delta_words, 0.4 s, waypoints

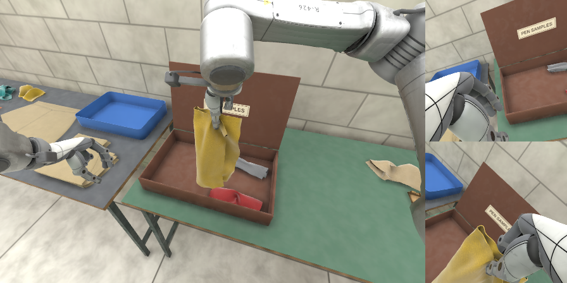R 10 297 389, 0 100 0, 6 0 100, 0, tips 17 41 135, 25 54 136, 9 53 136, -11 46 60. L -305 417 320, 26 97 -1, -5 0 -100, 34, tips 14 -25 134, 26 -76 135, 7 -76 135, -11 -43 71. Base. Camera 1510, 0 69 73, 100 0 0

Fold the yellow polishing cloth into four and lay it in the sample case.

R right 0t503524491i497489495m497489494r500499501 L right 0 tipaway 0 open 1t500501500i500500500r500500500 B500500500
